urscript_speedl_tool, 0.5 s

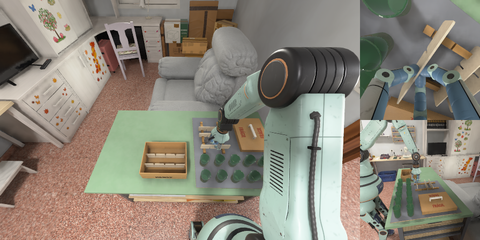R 208 687 384, -1 100 0, 1 0 100, 0, tips 0 -10 146, 5 4 146, -6 4 145. Base. Camera 1567, 0 77 64, 100 0 0

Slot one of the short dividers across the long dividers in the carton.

speedl(in_tool([0.065, -0.015, -0.127, 0.00, 0.00, 0.24]), a=5)
rq_move(248)
set_thumb([0.000, 0.000, 0.000])
set_index([0.000, 0.000, 0.000])
set_middle([0.000, 0.000, 0.000])
set_base([0.000, 0.000, 0.000])
